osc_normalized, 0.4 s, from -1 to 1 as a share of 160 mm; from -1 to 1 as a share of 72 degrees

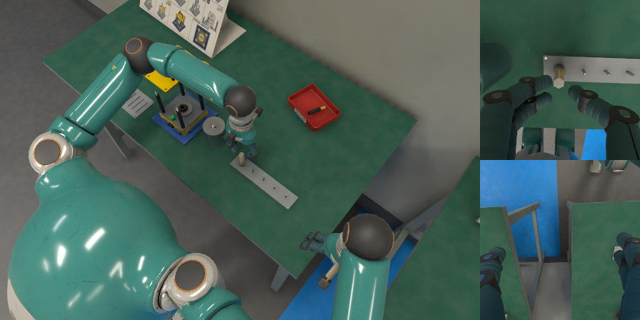R 322 -427 203, 1 1 -100, 0 100 1, 126, tips 0 -75 146, 12 74 147, -12 74 147. L 451 -56 94, -1 0 -100, -3 -100 0, 18, tips 0 18 145, 12 -17 147, -12 -17 147. Base. Camera 98 -376 968, 33 31 -89, 65 -76 -2

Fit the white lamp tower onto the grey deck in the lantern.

[0.000, 0.000, 0.000, 0.000, 0.000, 0.000, -1.00, 0.000, 0.000, 0.000, 0.000, 0.000, 0.000, 0.000, 0.000, 0.000, 0.011, -0.005, -0.169, 0.000, 0.000, 0.000, 0.91, 0.000, -0.022, 0.000, 0.000, 0.040, 0.000, 0.000, 0.033, 0.000, 0.000, 0.000, 0.000]
